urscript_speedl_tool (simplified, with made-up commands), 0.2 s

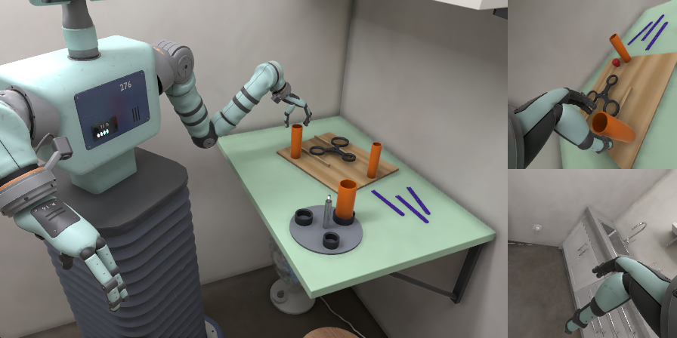R -201 363 324, 0 100 0, 84 0 -55, 81, tips 13 -10 103, 18 89 104, 3 90 105. L 139 579 1198, 0 100 0, -97 0 -25, 54, tips 13 -6 105, 20 -72 105, 6 -72 106. Base. Camera 721, -1 54 84, 100 1 0

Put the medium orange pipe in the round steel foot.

right: speedl(in_tool([0.000, 0.000, 0.000, 0.00, 0.00, 0.00]), a=5)
right: rq_move(0)
right: set_thumb([0.000, 0.000, 0.000])
right: set_index([0.000, 0.000, 0.000])
right: set_middle([0.000, 0.000, 0.000])
left: speedl(in_tool([-0.001, 0.000, 0.082, 0.00, 0.00, 0.00]), a=5)
left: rq_move(108)
left: set_thumb([0.000, -0.012, 0.000])
left: set_index([0.000, 0.017, 0.000])
left: set_middle([0.000, 0.016, 0.000])
set_base([0.000, 0.000, 0.00])
